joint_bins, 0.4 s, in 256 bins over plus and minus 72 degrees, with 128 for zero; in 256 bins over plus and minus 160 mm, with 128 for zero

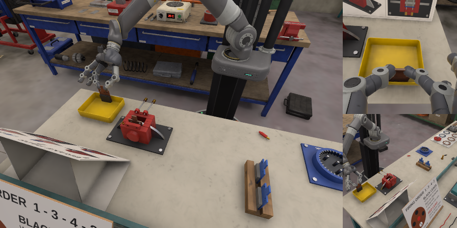R joints 58 41 -10 91 56 63 -46, 529 -538 101, 76 3 -64, 7 -100 3, 13, tips 0 -20 175, 30 95 176, 0 17 177, -30 96 176. Torso joints 733. Base. Camera 1037 27 610, -64 -27 -72, -38 92 0

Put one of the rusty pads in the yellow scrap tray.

122 130 126 123 127 124 136 0 128 128 128 128 128 128 128 128 128 128 128 128 128 128 128 128
